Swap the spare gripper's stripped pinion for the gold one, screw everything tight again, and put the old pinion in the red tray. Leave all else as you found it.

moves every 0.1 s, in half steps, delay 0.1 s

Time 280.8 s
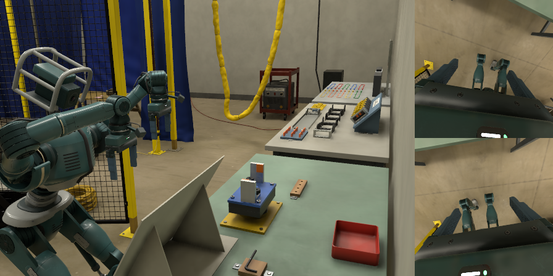C516 R432609533499600500468500405110e379564482 L454598606500600501467501405110e434555677

hold
R500496500 L500496500
R500488500e500490500 L500488500e500490500
R500478500e500476500 L500478500e500476500
R500468500e500466500 L500468500e500466500
R500460500e500462500 L500460500e500462500
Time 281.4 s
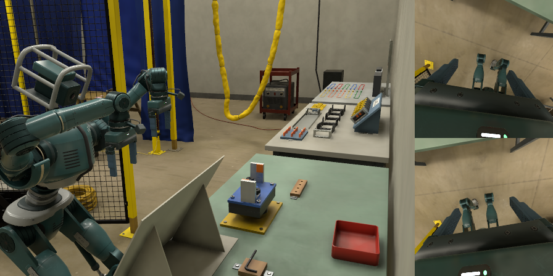C516 R432605533499600500468500405110e379562482 L455594606500600501467501405110e434552677

R500452500e501458502 L500452500e499458498
R500452500e501456502 L500452500e499458498
R500454500e500458500 L500454500e500458500
R500458500e500458500 L500458500e500458500
R500460500e500458500 L500460500e500458500
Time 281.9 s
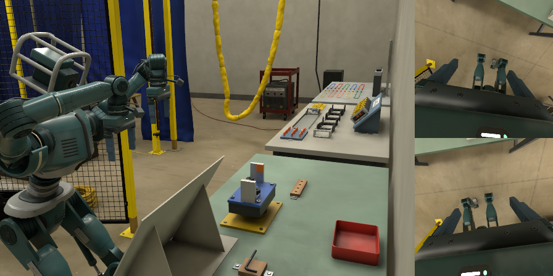C516 R432592533499600500468500405110e379551483 L455582606500600501467501405110e434541677

R500458500e500458500 L500460500e500458500
R500460500e500458500 L500460500e500458500
R500460500e500458500 L500460500e500458500
R500458500e500458500 L500458500e500458500
R500456500e500458500 L500458500e500458500
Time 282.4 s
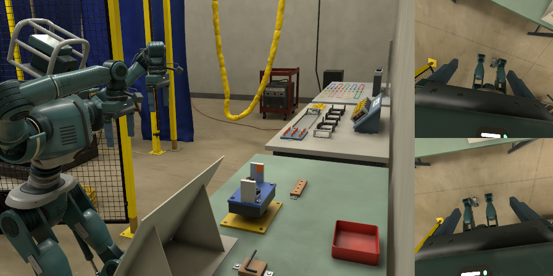C516 R432581533499600500468500405110e379539483 L454570606500600501467501405110e434529677

R500458500e500458500 L500458500e500458500
R500460500e500460500 L500458500e500458500
R500462500e500460500 L500460500e500460500
R500460500e500460500 L500460500e500460500
R500460500e500460500 L500460500e500460500
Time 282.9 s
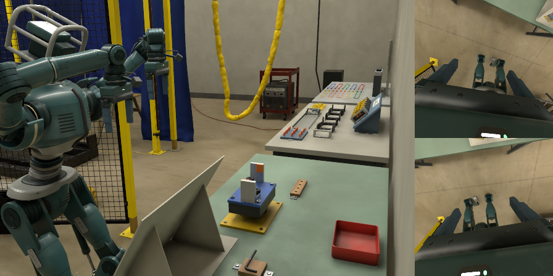C516 R432570533499600500468500405110e379528483 L454559606500600501467501405110e434518677

R500460500e500460500 L500460500e500460500
R500460500e500460500 L500462500e500460500
R500462500e500460500 L500464500e502460499
R500470500e501462498 L500470500e502462501
R500482500e501474498 L500480500e502472501
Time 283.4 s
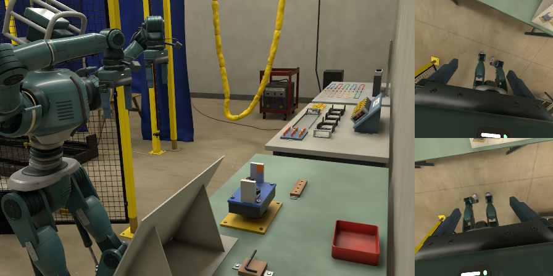C516 R432559533499600500468500405110e379517483 L454548606500600501467501405110e434507677

hold
hold
hold
hold
hold
hold
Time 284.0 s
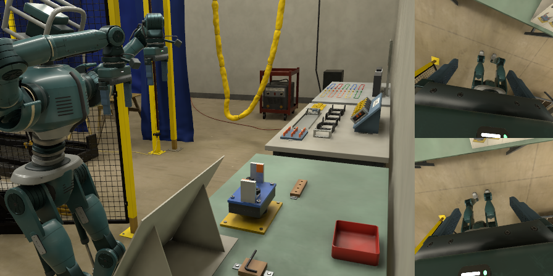C516 R432558533499600500468500405110e379513482 L454547606500600501467501405110e434504677

B504501499
B512503498
B523506497
B532508495
B540510494
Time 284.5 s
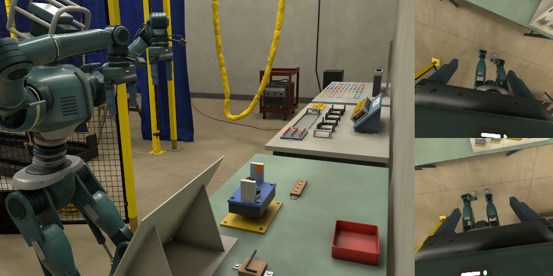C516 R438557532499600500467500406110e383513482 L461547605500600501467501406110e440503677

B547511493
B554513492
B559514491
B563515490
B565516490
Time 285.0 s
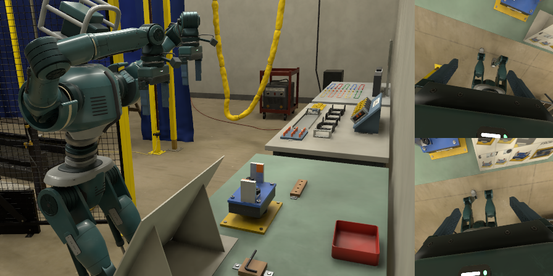C516 R465558527499600500464500407110e407513478 L491547599500600501464501407110e469503671

B566516490
B566516490
B564515490
B561514491
B556513492
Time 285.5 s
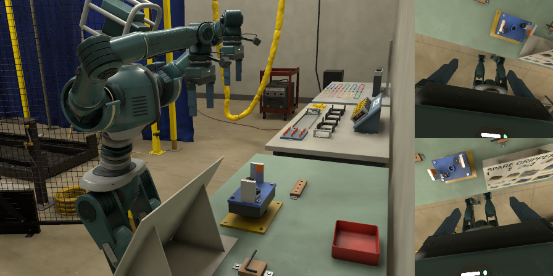C516 R499558518499600500461500408110e439513472 L527547589500600501460501408110e509503663

B550512492
B543511493
B535509495
B526507496
B517504497
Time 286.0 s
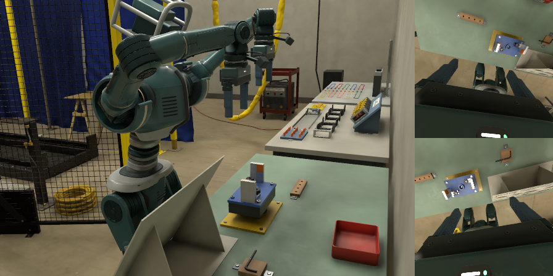C516 R522558512499600500458500409110e463513467 L552547582500600501458501409110e537503656

B508502499
hold
hold
hold
hold
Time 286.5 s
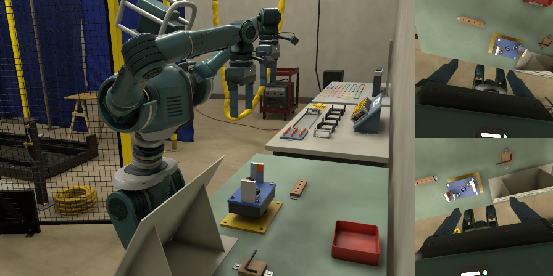C516 R524557511499600500458500409110e467513466 L554547582500600501458501409110e542503654

hold
hold
hold
E500505
E498526
E495554
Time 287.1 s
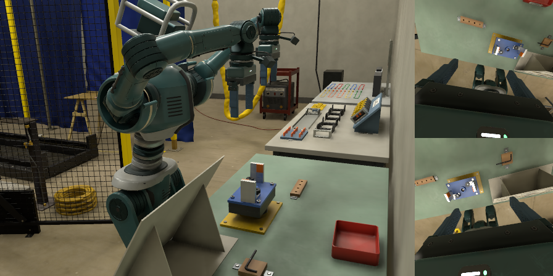C516 R525558511499600500458500409110e467513466 L555547581500600501458501409110e542503654

E493576
E493578
E495558
hold
hold
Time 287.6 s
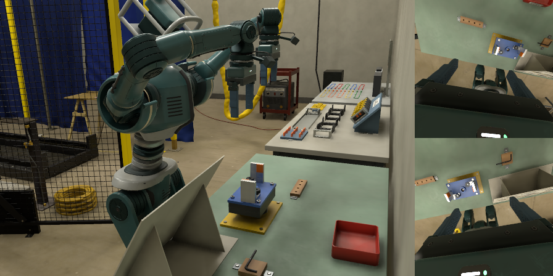C516 R525558511499600500458500409110e467513466 L555547581500600501458501409110e542503654

hold
hold
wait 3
L499500498
L495502494497500504500
L489506485493502508500
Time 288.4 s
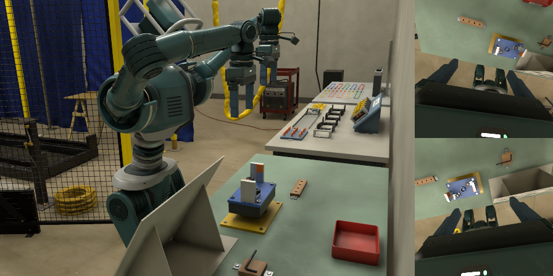C516 R525558511499600500458500409110e467513466 L555547581500600501458500409110e542503654

L484508479488502512500e502504504
L475508470483502517500e500502504
L467506462479500521500e502504504
L463504453474498525500e504508505
L459500446470498530500e507510506
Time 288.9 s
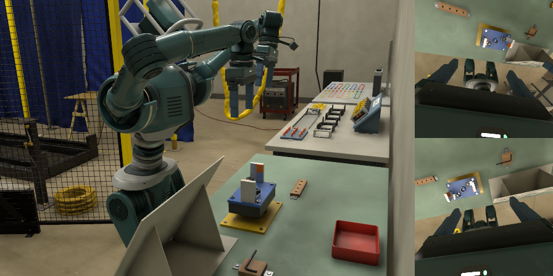C516 R525558511499600500458500409110e467513466 L548549573485598486458481411110e543504655

L454494440465496534500e509512505
L454484433462490537500e507514506
L458472429459486541500e509516505
L466460427458480546500e510516507
L480452428457474549500e509516509
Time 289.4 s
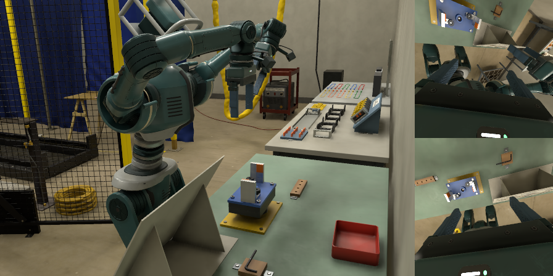C516 R525557511499600500458500409110e467513466 L536545555457577452480440422110e545508655

L498444428457466551500e509518509
L518440430460458552500e511520508
L542442434463452553500e511520508
L567450445468446555500e511522508
L590464456475440556500e509522509
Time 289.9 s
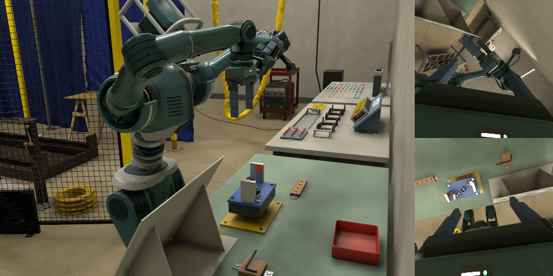C516 R525557511499600500458500409110e467513466 L540530537457530415538420453110e548512657

L609486469482436557500e509522509
L623512485491432557500e509522509
L631540503500428557500e507522510
L628570520509428558500e507522510
L617598538517432556500e507522510
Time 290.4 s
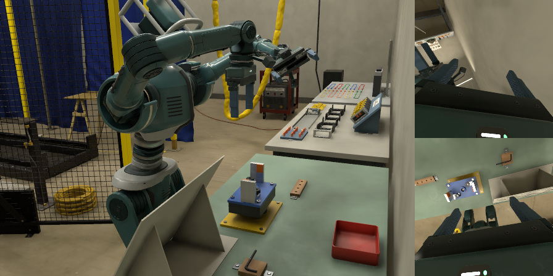C516 R525558511499600500458500409110e467513466 L572532532509511401588453502110e550517659

L599622556526434556500e507522510
L574638569533438557500e506522508
L549644581537444556500e503518507
L524644590541450554500e503516507
L506630599542454553500e503512505
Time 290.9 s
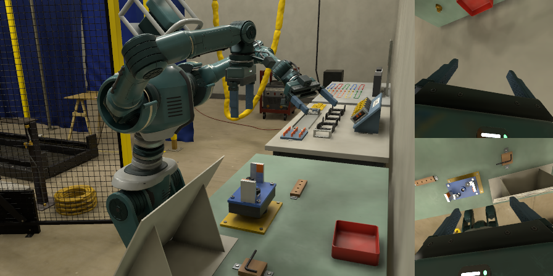C516 R525558511499600500458500409110e467513466 L592567550545552427587493549110e551523662

L495612604542456551500e501510506
L488592603540458548500e500508509
L481574597536462545500
L472558590533468542500
L464546583531472538500
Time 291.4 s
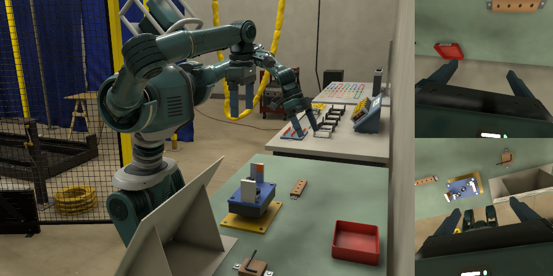C516 R525557511499600500458500409110e467513466 L589594577532590469562505578110e551527664

L463534572527476534500
L463526559523480531500
L466518549521486526500
L469512539516490521500
L476506529512492516500
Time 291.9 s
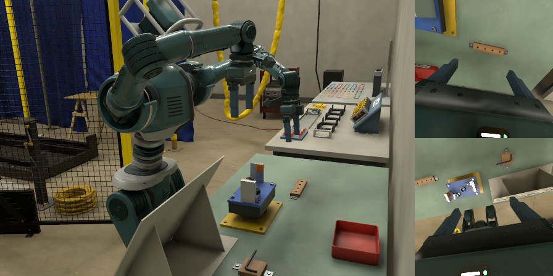C516 R525558511499600500458500409110e467513466 L579601594507600494545502589110e551528666

L484504518508494512500
L493502510505498506500
hold
L500500500
hold
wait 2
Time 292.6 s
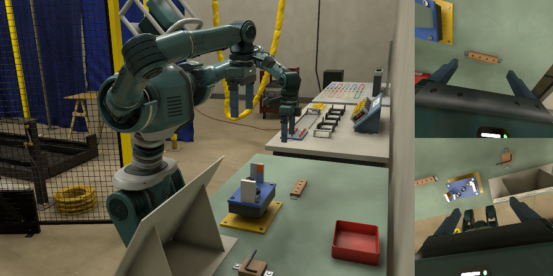C516 R525558511499600500458500409110e467513466 L576602598500600500542500591110e551528666

Re489476510
Re479456521
Re477452526
Re480454527
R500500500e481454531
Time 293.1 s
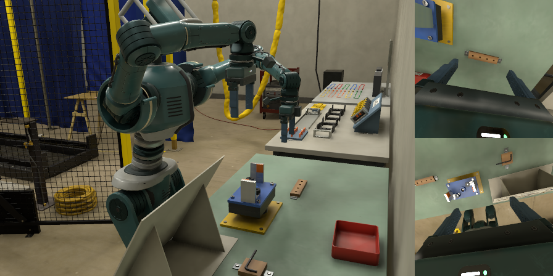C516 R525558511499600500458500409110e463506470 L576602598500600500542500591110e551528666

Re481454535
Re484458536
hold
hold
hold
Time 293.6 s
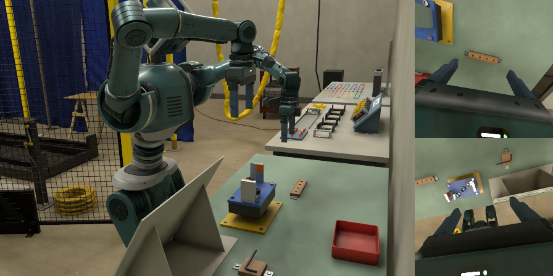C516 R525557511499600500458500409110e459496477 L576602598500600500542500591110e551528666

R504514505500532500460e508506498
R507526510500566500460e514504502
R509534515500588500460e520504506
R512538516500602500460e523504507
R512542516500608500460e523502511
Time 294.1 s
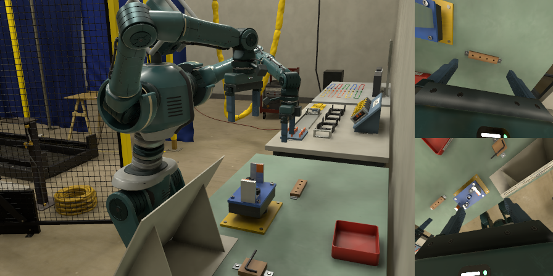C516 R526563514499600500419499442084e461496478 L576602598500600500542500591110e551528666

R512542516500608500460e524504509
R512542516499608498466e525504511
R512542516499608498500e525504511
R510540517500610500500e527506510
R513540518502610499500e527506510
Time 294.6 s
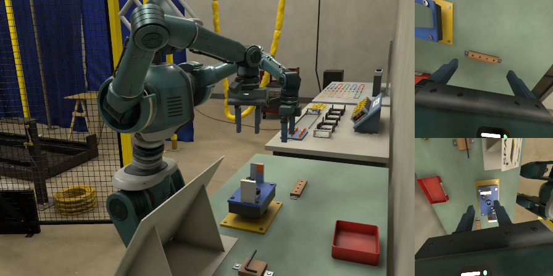C516 R530575518499600500408499539039e468497481 L576602598500600500542500591110e551528666

R513542518501608497500e527508510
R512542516500608500500e529514506
R510540517500608500500e530510512
R512540516500608500500e527508516
R512540516500610500500e527514512
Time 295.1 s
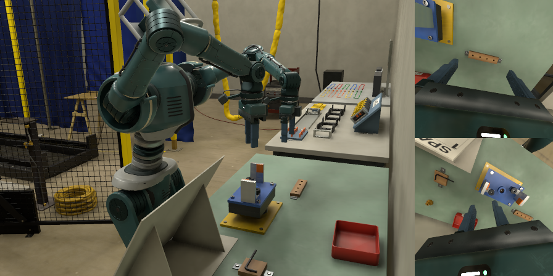C516 R533586523499600500486500599037e476500484 L576602598500600500542500591110e551528666

R512542516501610497500e530520508
R513542518501608497500e529516511
R510542517500608500500e531516514
R512540516500608500500e529518515
R512540516502608499500e529518515
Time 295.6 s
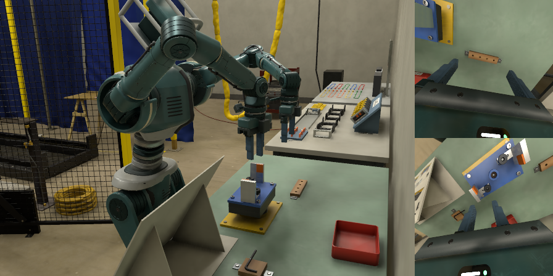C516 R536598528500600500577501564037e485504487 L576602598500600500542500591110e551528666

R510546517502608499500e531522514
R510552517500600500500e532518525
R508566512500566500500e533520529
R504570505500530500500
R500546500
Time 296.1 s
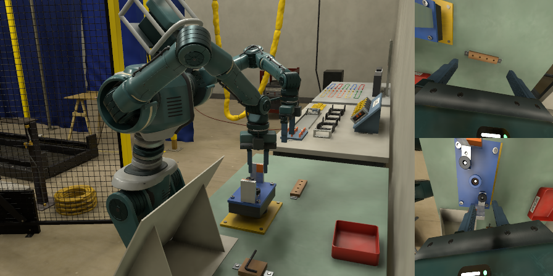C516 R539613531500600499599500489037e493510493 L576602598500600500542500591110e551528666

R499516498500502500500
R500500500
hold
R500504500
R496528497
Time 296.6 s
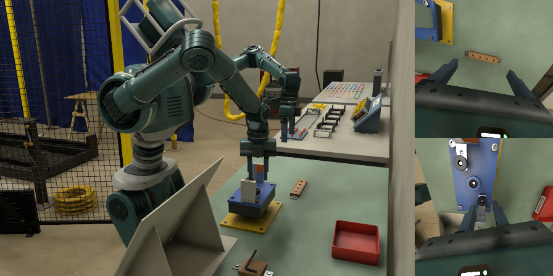C516 R539617531500600499599500486037e496512495 L576602598500600500542500591110e551528666

R491550495502500499500
R492552497
R497540499500500500464
R499522498
hold
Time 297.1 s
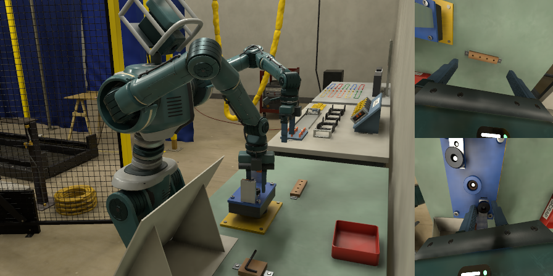C516 R537628531500600500599500486029e500517496 L576602598500600500542500591110e551528666

R500500500
R500500500500492500500
R500500500500450500500e493540452
R500498500499408498500e487568424
R501498497499388498500
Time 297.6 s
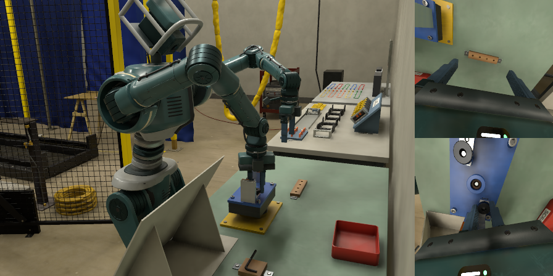C516 R537628531500600500599500512025e499521492 L576602598500600500542500591110e551528666

R502498499500384500500
R503498501499384498500
R501498502499384498500
R500498500499384498500
R502498499499384498500
